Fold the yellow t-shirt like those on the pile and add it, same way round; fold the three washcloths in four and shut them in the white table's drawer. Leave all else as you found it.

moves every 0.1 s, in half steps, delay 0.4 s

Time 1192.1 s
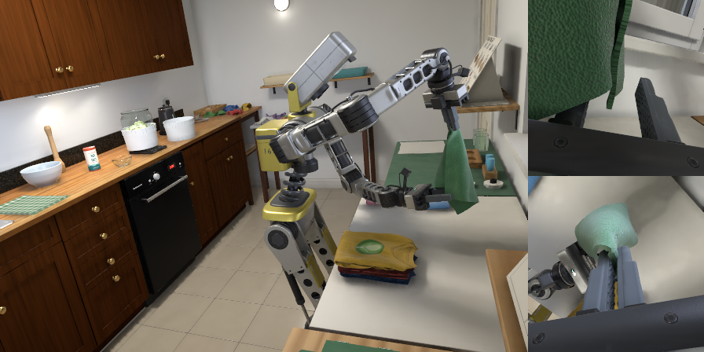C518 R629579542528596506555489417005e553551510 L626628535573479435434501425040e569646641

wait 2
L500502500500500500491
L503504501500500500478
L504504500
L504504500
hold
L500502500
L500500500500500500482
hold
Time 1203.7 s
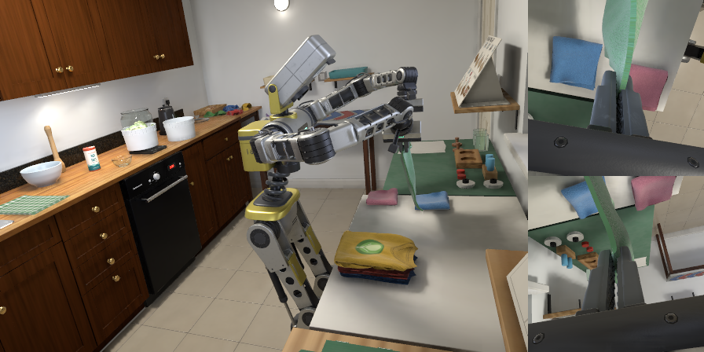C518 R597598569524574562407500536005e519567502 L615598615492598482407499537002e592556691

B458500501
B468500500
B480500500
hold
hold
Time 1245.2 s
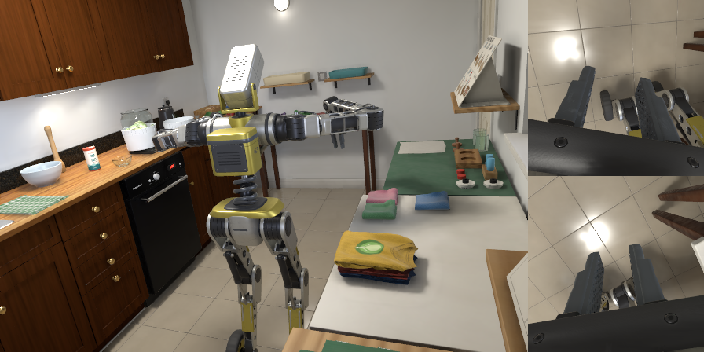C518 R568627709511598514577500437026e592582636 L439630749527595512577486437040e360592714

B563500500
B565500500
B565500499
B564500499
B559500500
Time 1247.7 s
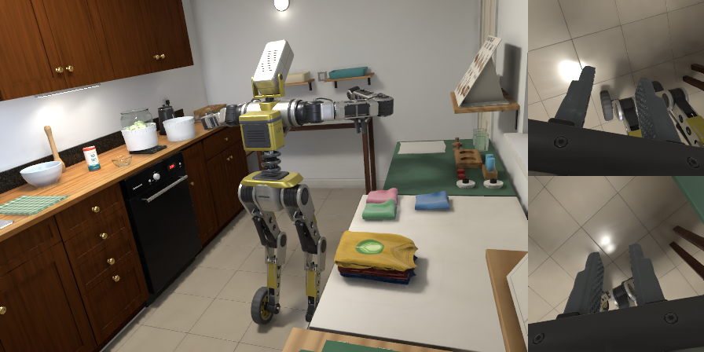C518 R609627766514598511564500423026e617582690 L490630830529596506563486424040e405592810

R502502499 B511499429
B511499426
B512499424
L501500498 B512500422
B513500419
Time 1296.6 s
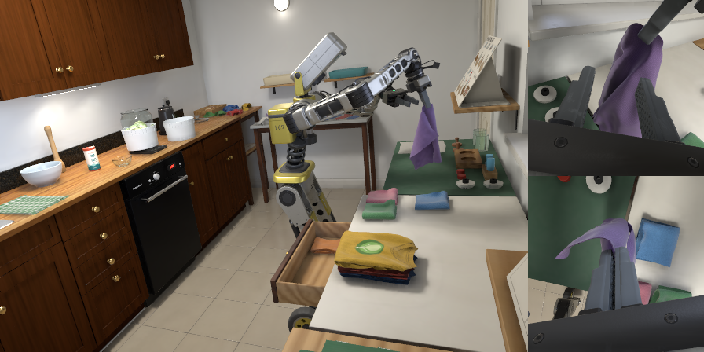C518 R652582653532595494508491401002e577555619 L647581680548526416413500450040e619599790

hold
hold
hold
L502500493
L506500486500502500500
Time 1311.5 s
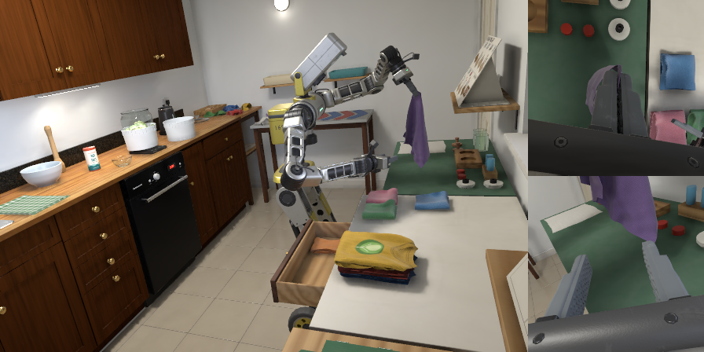C518 R615631662576510565565500424050e507618597 L654575688546585472448500414001e626566765

hold
hold
hold
hold
hold
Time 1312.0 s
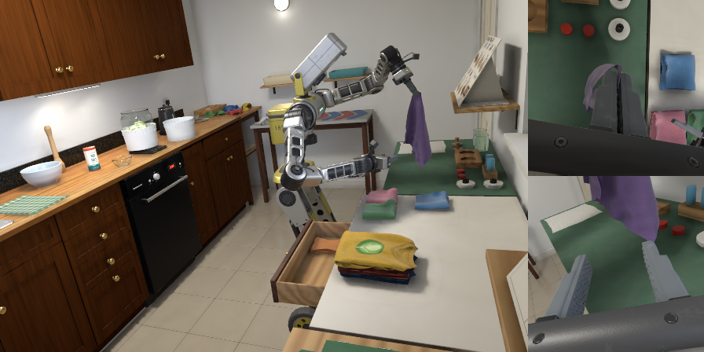C518 R615631662576510565565500424050e507618597 L654575688546585473448500414001e626566765

hold
hold
hold
hold
hold
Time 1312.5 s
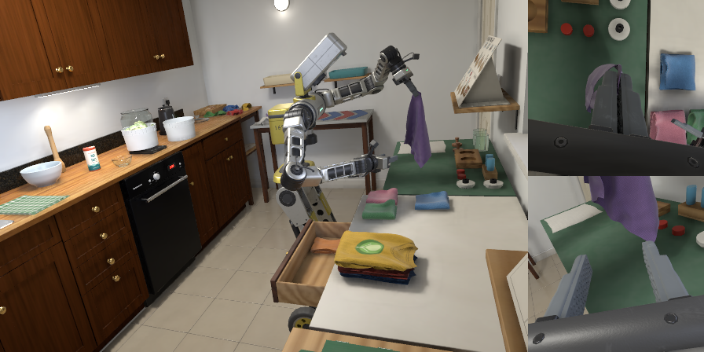C518 R615631662576510565565500424050e507618597 L654575688546585473448500414001e626566765

hold
hold
hold
hold
hold
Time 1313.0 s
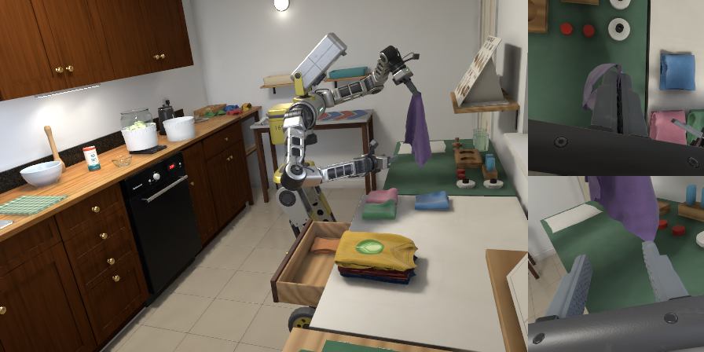C518 R615631662576510565565500424050e507618597 L654575688546585473448500414001e626566765

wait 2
R502500501
R508498506501498498500
R514496510503494497500
R519496513505492494500
R522496516506492494500
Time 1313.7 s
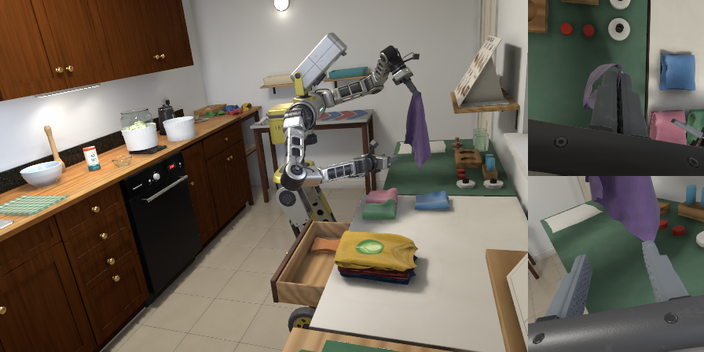C518 R615631662576510565565500424050e507618597 L654575688546585473448500414001e626566765

R525496520508490493500
R526494523508488493491
R529492527510486493500
R532490530512486490500
R535490533512484490500
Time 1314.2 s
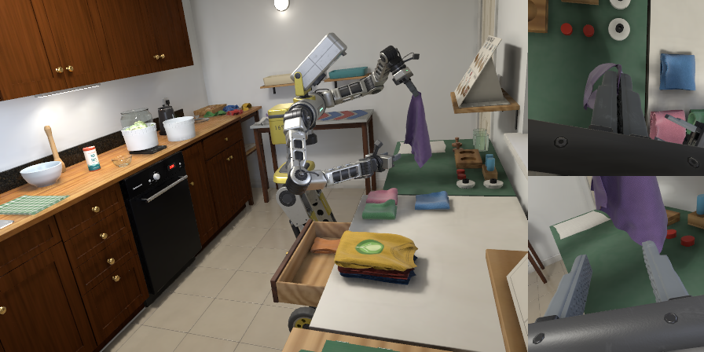C518 R619631665572504569570500428050e511624601 L654575688546585473449500414001e626566765

R534490538512482490500
R531488541514482490500e557524541
R530488543514484490491e555518542
R527488542510486491500
R522488539508488493500
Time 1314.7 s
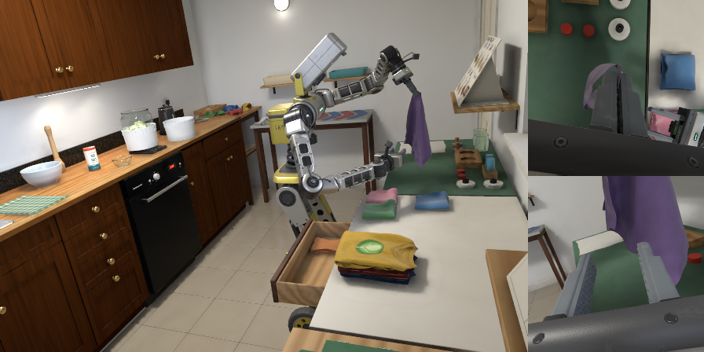C518 R627628672562492578578501437041e523635611 L654575688546585473449500414001e626566765

R519490534507492496500
R516490533506494498500
R513490529504496499500
R511492524504496499497
R510494520503496497497
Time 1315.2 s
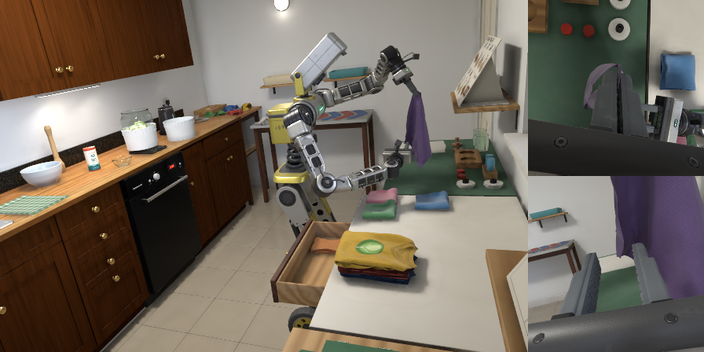C518 R635625684548477585587499451032e538639621 L654575688546585473449500414001e626566765

R507494517
R503498510
hold
hold
R500500500
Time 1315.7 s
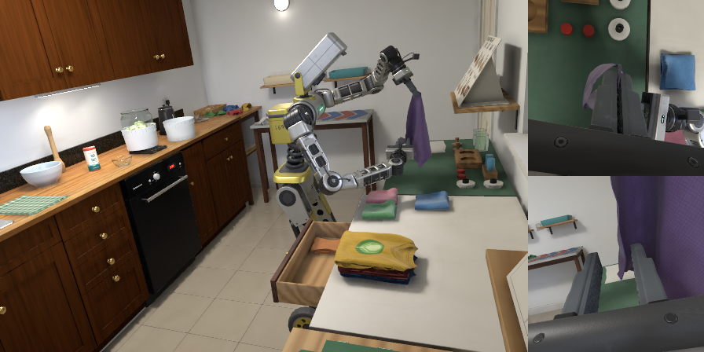C518 R639623691544473586589499454029e544641627 L654575688546585473449500414001e626566765

hold
R502500499502500499487
hold
R504500499500500500473
R501500498
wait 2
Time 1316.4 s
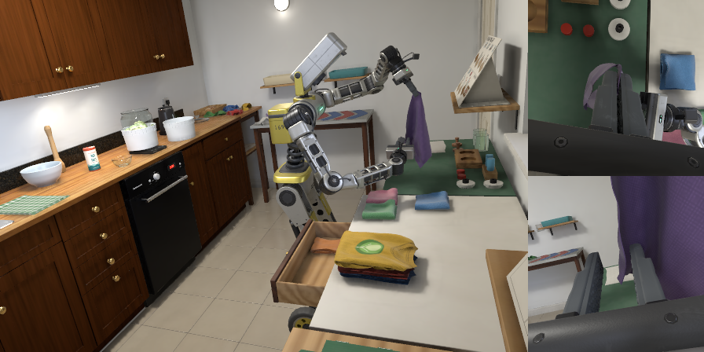C518 R639622692544473586589499454027e545641628 L654575688546585473448500414001e626566765

hold
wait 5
R499498498496500501500 L501498504499496502500
R501496496492500502500 L504498505497492503500
R501496496490502503500 L504496505495492504500
R501494496490502501500 L504498505495492504500
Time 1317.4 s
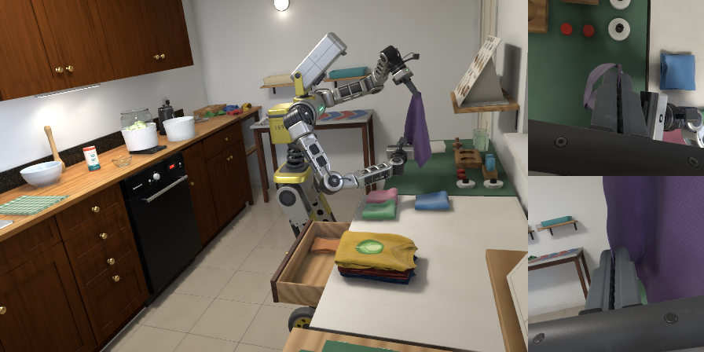C518 R640622692544473586589499454002e545641628 L654575688546585473448500414001e626566765

R500494494490502501500e502484472 L504498507495490506500
R500494494490502501500 L504498507494488506500
R500494492488502502500 L504498507494488506500
R500494492486502502500 L505498509494488506500
R501492489486504502500 L505498511494488506500e499496511
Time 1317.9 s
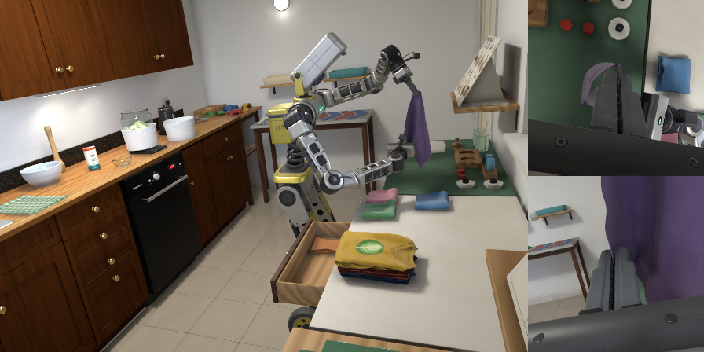C518 R640621690545480587588497453002e545639625 L655574689545585472454495411001e626566765

R501492489484504503500 L505500511492486507500e498492515
R501490489482504503500 L505498511490484507500e497490518
R501490489482502503500 L506498513490484509500e498496515
R500490485482502501500 L507500515490482509500e500502513
R499488484480504502500 L509502514490482509500e500504513
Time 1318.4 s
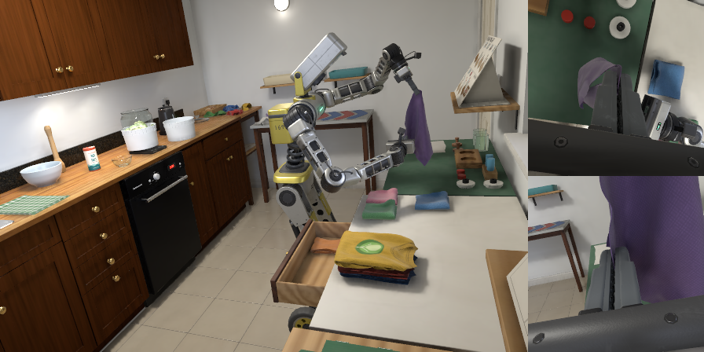C518 R640620688548492587587493451002e546633617 L656574692542586472465487407001e626566767

R499488484478504503500 L509502516488480510500
R501486483476504503500 L508504519489478512500
R501486483476504505500 L508506520489478512500
R500484481476504505500 L508506520486478510500
R500484481474504504500 L509508522486478510500
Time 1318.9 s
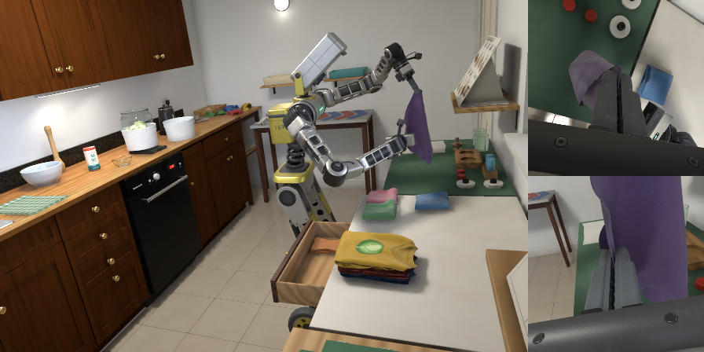C518 R640617684551509586586487451002e547623607 L658574695540587471482476405001e626565771

R502482479472506504500 L509510522487476512500
R502480479474506504500 L506512521485476513500
R504480478474506504500e512446486 L506516521485476513500
R504480480472504504500 L506518521487474512500
R504478480472504504500 L506520521487476512500
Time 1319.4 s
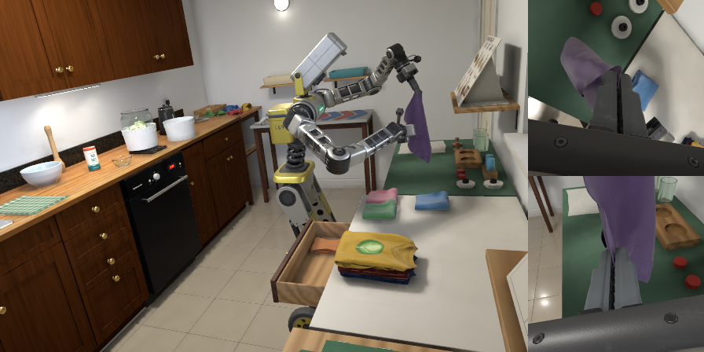C518 R640613679553530579585479451002e550609599 L660576701537587468506464407001e626568775

R505478484472506504500 L506520519485476513500
R506480486474506504500 L503522516485476513500
R506482486474504504500 L502520514487476512500
R506482486474504504500 L504520513489478512500
R507482489476504503500 L504522513489478512500
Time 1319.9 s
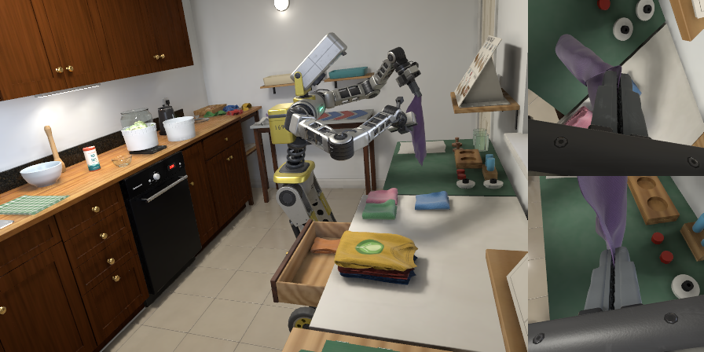C518 R641607674555551566583471453002e553595595 L662580707534587465531455417001e625573781

R508484491476506503500 L502522512487478512500
R506484492478504503500 L500520508488480510500
R506486492478504503500 L502518508488482510500
R506490494480504504500 L502516506490482509500
R507490496482504503500 L502514506490482509500
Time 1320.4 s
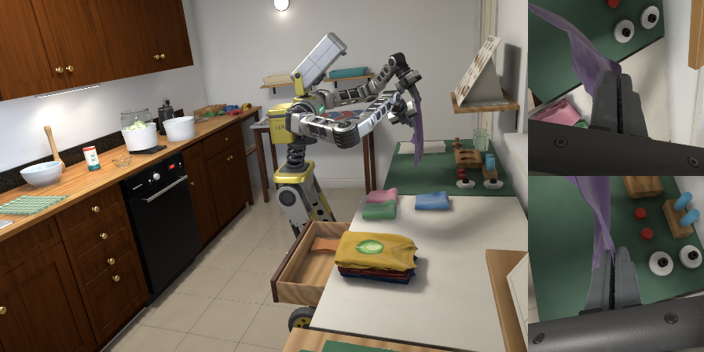C518 R642602670555567549583463457002e559585597 L663586710532587462554450432001e624579786

R505492496482502501500 L502514506492484507500
R505492496484502501500 L501514504492486507500
R505494496486504502500 L501514504492488507500
R503494497486504502500 L501512504494488506500e494504514
R504494499488502502500 L499510504494488506500
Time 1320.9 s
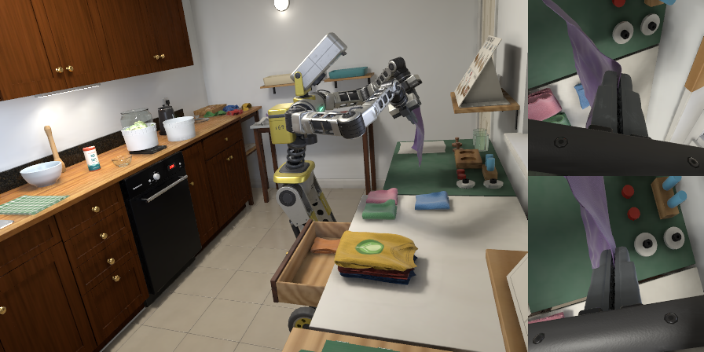C518 R644599668555576535582459461002e565578601 L664590712531586459568450446001e623583790

R503496497488502502500 L499508502494490506500
R503496497488502502500 L501510502494490506500
R504496499490502501500 L502510501495490506500
R502498499490502501500 L502508501495490504500
R502498499492502500500e504482507 L501506502495492504500
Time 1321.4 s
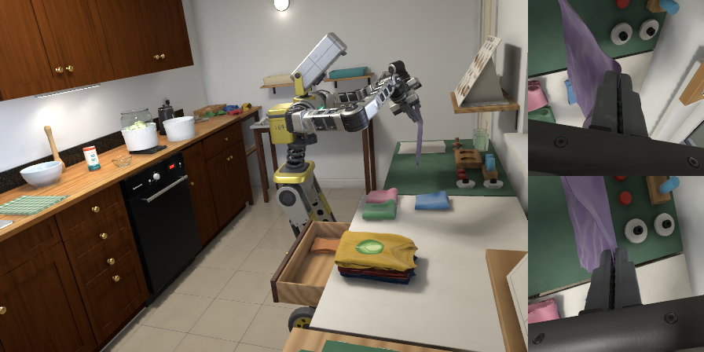C518 R645597667554582522582455465002e569573604 L664594713531585456577451459001e621585793

R502498499494500502500
hold
hold
hold
hold
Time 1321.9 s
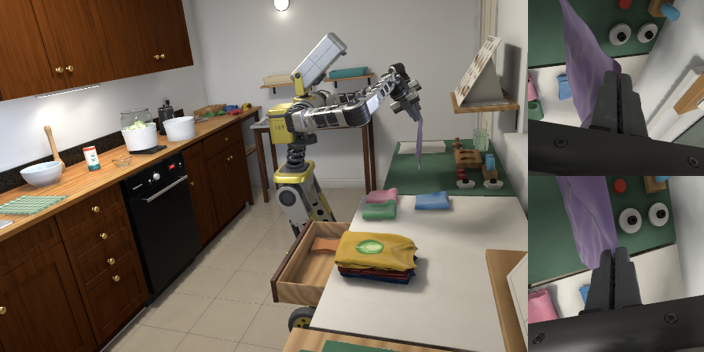C518 R646596667553584513582453468002e571569607 L664596714530584455582453468001e621587794

hold
hold
hold
hold
hold
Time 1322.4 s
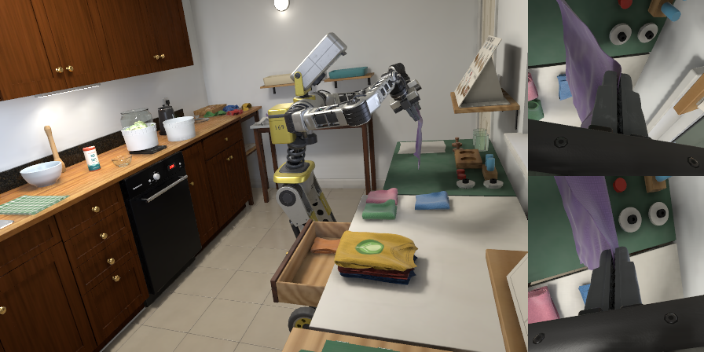C518 R646596667552584513583453468002e571568607 L664596714530584455582453468001e621587794

hold
R505504496499500498500 L506504498499498498500
R511508495498500494500 L511508495499498496500
R512510492496502493500 L513510494498500494500
R514508491496502493500 L515510495498500492500
R516508491496500493500 L517510495498498492500
R518512490496500493500 L519512494498498492500
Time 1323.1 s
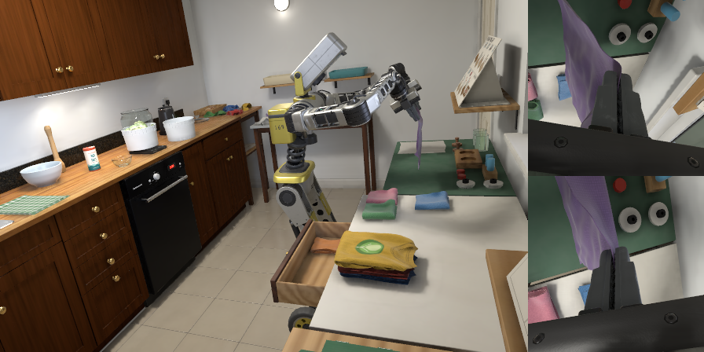C518 R646596667553584513582453468002e571569607 L664596714531584455582452468001e621587794

R522516489495502491500 L522516491497500490500
R526518488495502489500 L526518490496500489500
R527518485494502487500 L528520489496498487500
R529520485491502486500 L531520491495498485500
R531522484491502486500 L533520490495500485500
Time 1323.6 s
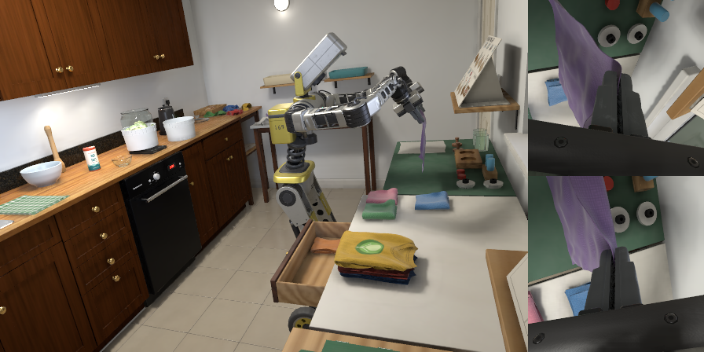C518 R650599664558581509579447470002e571570607 L669599712536581454579447469001e620590794

R531522486491502486500 L534522489496500487500
R533522484494502487500 L534524488496498487500
R531524484495502489500 L533524490496498487500
R531524486495502489500 L533522490495500489500
R529522487495502489500 L531522491495500491500
